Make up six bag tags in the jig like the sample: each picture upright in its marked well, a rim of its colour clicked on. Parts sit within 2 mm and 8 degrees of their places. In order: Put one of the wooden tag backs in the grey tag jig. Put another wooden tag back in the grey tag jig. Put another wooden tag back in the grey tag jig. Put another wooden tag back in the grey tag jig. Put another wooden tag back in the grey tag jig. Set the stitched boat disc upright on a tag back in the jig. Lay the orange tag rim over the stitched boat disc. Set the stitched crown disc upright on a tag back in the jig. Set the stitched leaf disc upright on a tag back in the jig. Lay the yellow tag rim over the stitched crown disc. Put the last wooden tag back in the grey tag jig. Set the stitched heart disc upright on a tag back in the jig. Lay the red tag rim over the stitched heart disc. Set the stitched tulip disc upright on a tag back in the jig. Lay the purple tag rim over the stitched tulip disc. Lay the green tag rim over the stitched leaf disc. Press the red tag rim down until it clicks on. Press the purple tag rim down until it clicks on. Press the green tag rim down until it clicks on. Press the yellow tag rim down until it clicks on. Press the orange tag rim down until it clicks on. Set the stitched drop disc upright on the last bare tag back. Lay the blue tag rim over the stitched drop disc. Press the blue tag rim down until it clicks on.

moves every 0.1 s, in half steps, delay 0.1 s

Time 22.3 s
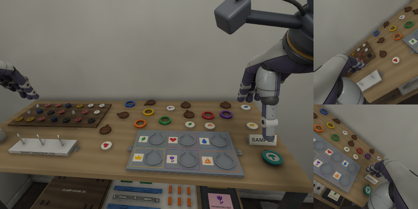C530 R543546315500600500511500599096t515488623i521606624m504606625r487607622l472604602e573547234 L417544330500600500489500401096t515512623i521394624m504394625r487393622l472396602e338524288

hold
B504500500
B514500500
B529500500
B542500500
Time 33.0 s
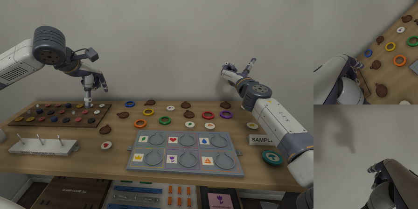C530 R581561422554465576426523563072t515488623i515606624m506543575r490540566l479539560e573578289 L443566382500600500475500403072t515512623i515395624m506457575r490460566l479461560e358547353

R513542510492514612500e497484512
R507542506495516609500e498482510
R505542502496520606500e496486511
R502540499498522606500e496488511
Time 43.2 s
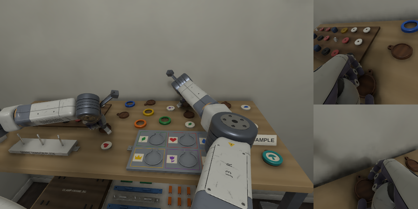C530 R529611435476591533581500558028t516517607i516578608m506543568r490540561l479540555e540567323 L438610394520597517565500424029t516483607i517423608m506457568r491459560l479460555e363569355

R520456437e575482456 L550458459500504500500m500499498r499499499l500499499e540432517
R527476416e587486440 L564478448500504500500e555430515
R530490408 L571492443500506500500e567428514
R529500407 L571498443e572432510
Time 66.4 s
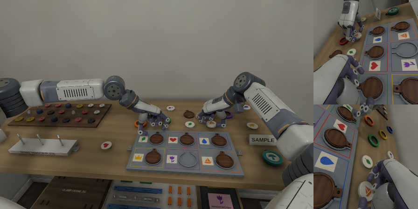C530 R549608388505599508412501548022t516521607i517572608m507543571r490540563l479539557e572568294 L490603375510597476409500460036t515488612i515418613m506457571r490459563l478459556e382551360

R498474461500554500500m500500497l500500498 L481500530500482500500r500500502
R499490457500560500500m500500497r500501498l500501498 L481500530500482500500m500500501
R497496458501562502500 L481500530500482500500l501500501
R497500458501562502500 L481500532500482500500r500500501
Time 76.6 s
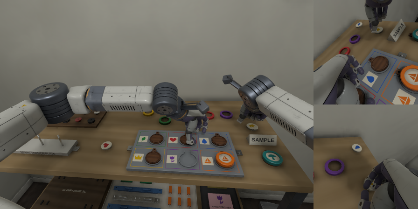C530 R578603384485597521581500558003t517532607i518558608m506543574r490540566l478539560e581561278 L531603364518597485436500423032t515486609i516421610m506457574r490459566l478461559e422556355

R526500510489524494500t499489500 L494500570497528499500t500499499i500499500
R532502512486530493500 L494502590497536499500t501491498i501509497m500500499r500500498l501500499
R536508513483530492500t500499500 L495508598499538498500t500498500i500502500m500500501r500501500l501500500
R535516511484530494500 L494518596499538498500t501492498i501509497m500500499r500500498l500500499e540522482
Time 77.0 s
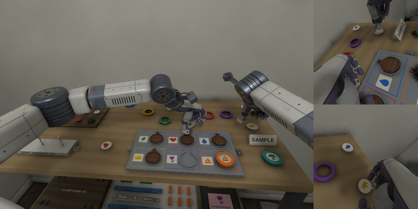C530 R584603386493599514590500543025t516519607i516575607m506543574r490540566l478539560e577559287 L530603379515597480421499439023t516479606i517427606m506457574r490459566l479461559e423562355

R530524509489526494500 L494526577500532500500t500503500i499497501m500500501r500500501l500500501e555512476
R520526506491520495500 L496524556502522499500e556510473
R510518502 L499518527502512499500t500504501i499496502r500500501e536508482
L498508510e510504493
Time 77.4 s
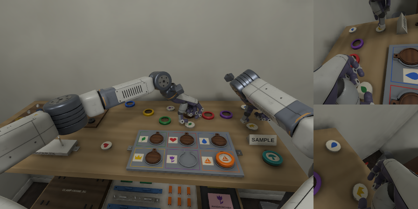C530 R589608387498600507596500527025t516519606i516575607m506543574r490540566l478539560e573560294 L529608394511596476410499456024t516480606i516426607m506457574r490460566l479461560e434565350

Le496498500
hold
hold
R499506503 L499506503500492500500
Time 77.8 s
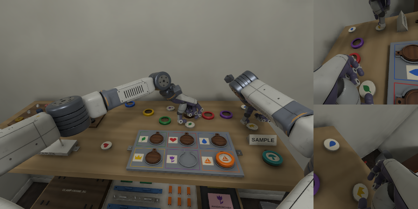C530 R589608387498600507596500527025t516519606i516575607m506543574r490540566l478539560e573560294 L529608394511597477410500457025t516481606i516425608m506457574r490460566l479461560e433564350

R498514505 L496514506500486500500
R498522505 L497524503500488500500
R499526503 L498528501
R500524500 L500524500
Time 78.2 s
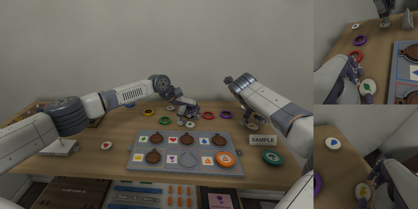C530 R589612388498600507596500527025t516519606i516575607m506543574r490540566l478539560e572562294 L528612395513597477413500451025t516481606i516425608m506457574r490460566l479461560e431567351

R500518500 L500516500
R500508500 L502508499
hold
R500500500 L500500500
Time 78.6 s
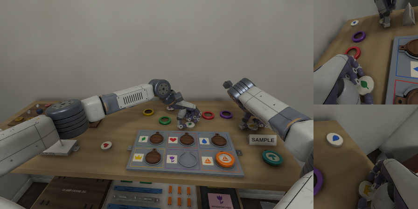C530 R589615388498600507596500527025t516519606i516575607m506543574r490540566l478539560e572563294 L528615395513597478413500451025t516481606i516425608m506457574r490460566l479461560e431568351

hold
Rt501505500i501495500 Lt501495500i501505500
hold
Rt500504500 Lt500496500i500505500
Rt499499500i500499500 Lt499500499i500502499m500500499
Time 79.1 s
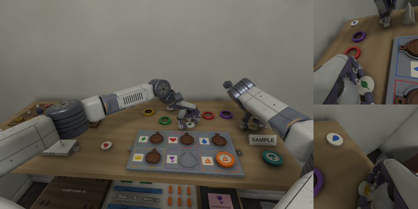C530 R589615388498600507596500527022t517521607i517572608m506543574r490540566l478539560e572563294 L528614395513597478413500451022t517479607i517428608m506457574r490460566l479461560e431568351

Rt499501499i500497499m500500498r500500498l501500498 Lt499499499i500503498m500500497r500500497l500500498
Rt500501499m500500497r500500497l501500497 Lt500498499
R500498500t501503499i501496499m500500497r500500497 L500498500t501496499i501504499m500500497r500500497l501500497
R500488500m500500497r500500497l500500497 L500488500m500500497r500500497
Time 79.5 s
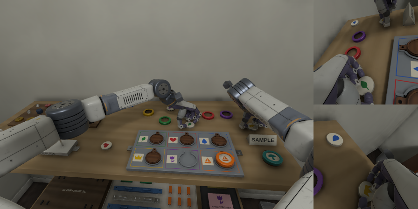C530 R589615388498600507596500527022t517521607i517572608m506543572r490540564l479539557e572563294 L528614395513597478413500451022t517479607i517428608m506457571r490460564l479461558e431568351

R500474500t500503499m500500497r500500497 L497474499m500500497r500500497l501500498
R500456500i500496499m500500497l500501498 L484456489500498500500t500497499m500500497r500500497l500500498
R500444500m500500497r500501498l500501498 L466444478500496500500
R497454499e500476500 L442454467500492500500i500504499m500499498r500499498l500499498e401466539
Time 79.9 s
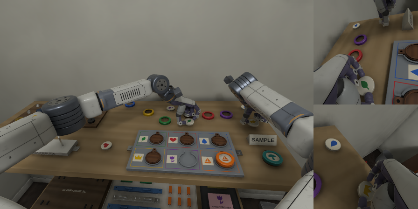C530 R589607388498600507596500527022t517521607i517572608m507544568r490540561l479540555e572560294 L525606393513597478414500449022t517479607i517428608m506457568r490460560l479461555e424564355

R497472499e500482500 L423474455500490500500
R500490500m500501499r500501499 L416490447498490501500
L415496446497490499500
L416500447497490499500
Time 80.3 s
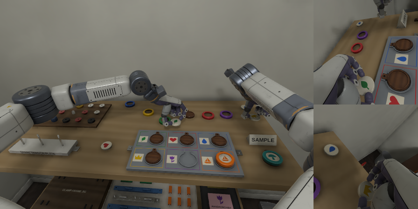C530 R589603388498600507596500527022t517521607i517572608m507544566r490541559l478540554e572558294 L508603382515597479418500443023t517479607i517428608m506456567r491459559l479460554e400558361

L418502448498490501500
L433512457498492501500
L451520469498494501500
L476516484
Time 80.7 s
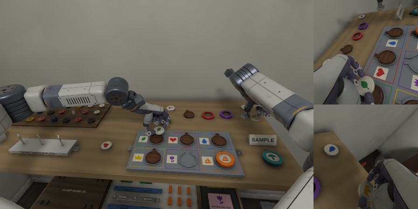C530 R589603388498600507596500527022t517521607i517572608m507544566r490542559l478540554e572558294 L494605373517596480422500437023t517479607i517428608m506456567r491459559l479460554e383558361

L493506494
hold
L500500500
hold
L500510500497500497500
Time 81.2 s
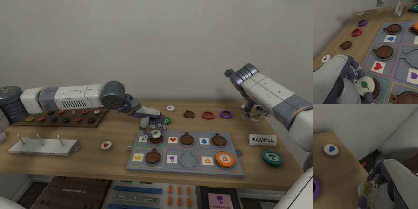C530 R589603388498600507596500527022t517521607i517572608m507544566r490542559l478540554e572558294 L493606373516596479422500437023t517479607i517428608m506456567r491459559l479460554e382558360

L502520499493498494500
L502520499493498494500
L502514499e500506500
L500510500e500500500
